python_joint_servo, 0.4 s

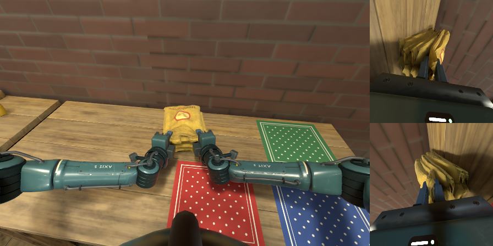R joints 56 30 -95 99 -24 -60 9, 566 -54 893, 94 20 -28, -27 -7 -96, 14. L joints 59 32 -100 102 -23 -62 13, 553 60 896, 94 -21 -29, 28 -5 96, 15. Torso joints 426. Base. Head 0 42. Camera 113 0 1361, 74 0 -67, 0 -100 0
right.servo_j([0.984, 0.524, -1.665, 1.722, -0.410, -1.049, 0.160])
right.gripper.move(0.014)
left.servo_j([1.031, 0.555, -1.738, 1.786, -0.401, -1.087, 0.224])
left.gripper.move(0.015)
torso.move(0.426)
base.move(0.000, 0.000, 0.000)
head.move(0.001, 0.733)

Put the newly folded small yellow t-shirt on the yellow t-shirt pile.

right.servo_j([1.002, 0.529, -1.655, 1.736, -0.381, -1.050, 0.138])
right.gripper.move(0.034)
left.servo_j([1.045, 0.560, -1.729, 1.798, -0.386, -1.089, 0.209])
left.gripper.move(0.034)
head.move(0.001, 0.736)
